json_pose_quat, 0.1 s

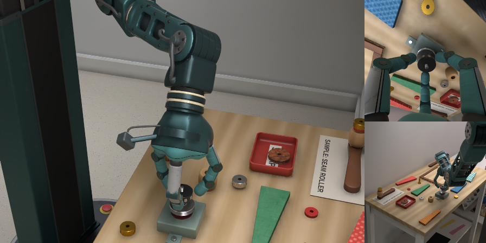R 487 -280 74, 0 0 -100, -27 96 0, 43, tips 0 -29 152, 26 15 152, -26 15 152. Base. Camera 853 -910 707, -42 72 -56, 86 51 0
{"arm": {"position": [0.487, -0.280, 0.074], "rotation": [0.000, 0.135, -0.991, 0.000], "gripper": 0.043, "thumb": [0.000, -0.029, 0.152], "index": [0.026, 0.015, 0.152], "middle": [-0.026, 0.015, 0.152]}, "base": [0.000, 0.000, 0.000]}

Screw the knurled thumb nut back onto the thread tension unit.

{"arm": {"position": [0.487, -0.280, 0.082], "thumb": [0.000, -0.030, 0.152]}}
